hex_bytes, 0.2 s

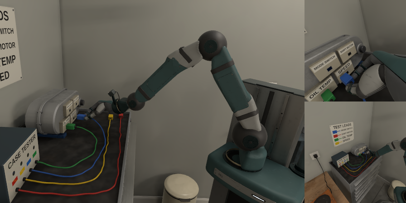R -252 385 829, -78 53 -34, -39 2 92, 6, tips 15 31 124, 15 61 125, 7 43 68. Base. Camera 448, 3 33 94, 100 -9 0

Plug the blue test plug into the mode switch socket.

8FA7A17A88387EE7F5FFF800800800800800800800800800800800800
